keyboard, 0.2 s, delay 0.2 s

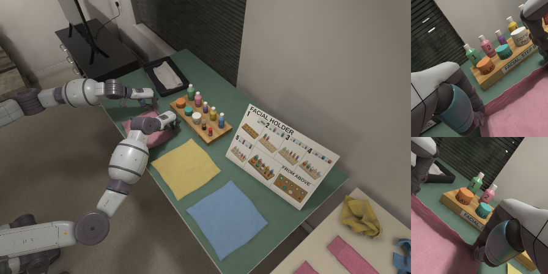R -184 1013 830, 17 97 19, 65 -25 71, 0, tips 20 45 154, 26 61 154, 6 63 155. L -305 1014 988, 23 97 12, -86 26 -45, 0, tips 17 -45 151, 26 -60 154, 6 -58 153. Base. Camera 1054, -1 80 60, 100 1 0

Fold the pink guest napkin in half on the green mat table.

-
